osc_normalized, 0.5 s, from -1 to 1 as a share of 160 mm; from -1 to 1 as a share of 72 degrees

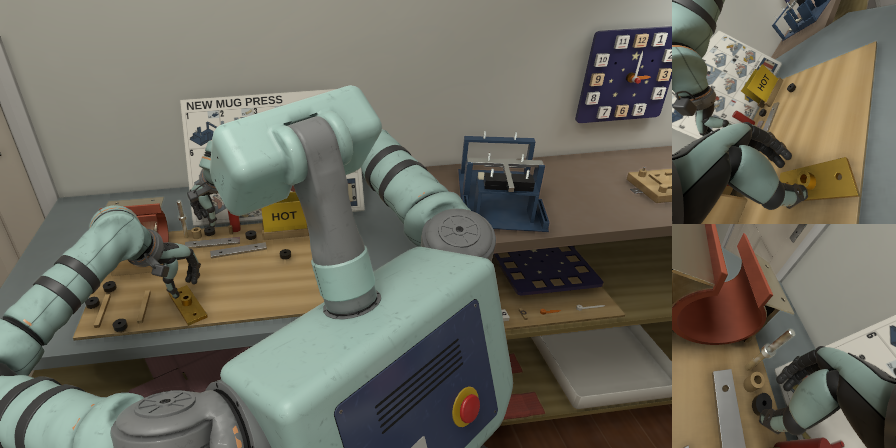R 743 -136 52, 0 0 -100, 100 -1 0, 35, tips 13 16 104, 18 63 105, 4 63 105. L 554 23 58, 0 0 -100, -37 93 0, 33, tips 12 -17 105, 18 -62 105, 4 -62 105. Base. Camera -226 314 688, 63 -55 -54, -67 -74 -3

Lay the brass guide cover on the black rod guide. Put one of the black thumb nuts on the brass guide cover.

[0.006, -0.011, -0.128, 0.000, 0.001, 0.007, 0.13, 0.000, 0.000, 0.000, 0.000, 0.000, 0.000, 0.000, 0.000, 0.000, 0.001, -0.004, -0.120, 0.000, 0.000, 0.000, 0.18, 0.000, 0.000, 0.000, 0.000, 0.000, 0.000, 0.000, 0.000, 0.000, 0.000, 0.000, 0.000]
